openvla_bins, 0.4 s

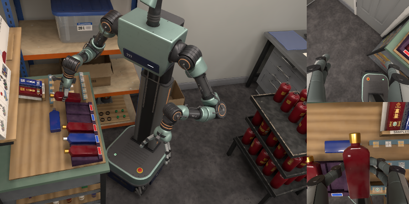R -526 -41 1604, -39 70 60, -30 -71 64, 52, tips 0 -36 145, 12 32 146, -12 33 147. L 6 249 1339, -35 87 36, -84 -46 30, 126, tips 0 75 145, 12 -74 147, -12 -74 147. Base. Camera 1331, 13 -69 -71

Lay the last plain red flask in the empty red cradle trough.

164 151 151 128 132 128 75 128 128 128 128 128 128 128 128 128 129 129 128 128 128 128 255 128 128 128 128 128 128 128 128 128 128 128 128
